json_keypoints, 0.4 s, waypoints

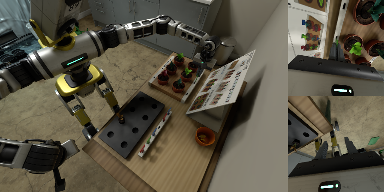R 403 -220 174, -34 2 -94, -6 -100 0, 54. L 436 565 130, 0 0 -100, -97 -26 0, 2. Base. Camera 702 -84 748, -46 38 -81, 64 77 0
{"right": {"points": [443.8, -223.0, 286.9, 405.4, -183.3, 174.1, 400.7, -256.8, 174.0]}, "left": {"points": [435.9, 565.2, 250.4, 425.2, 562.6, 130.4, 446.2, 568.1, 130.4]}, "base": [0.0, 0.0, 0.000]}

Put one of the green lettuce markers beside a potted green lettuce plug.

{"right": {"points": [443.7, -223.0, 286.9, 405.4, -183.4, 174.2, 400.6, -256.8, 174.0]}, "left": {"points": [436.1, 564.5, 247.4, 426.5, 562.2, 127.4, 445.8, 567.3, 127.4]}, "base": [-0.1, 0.0, 0.000]}
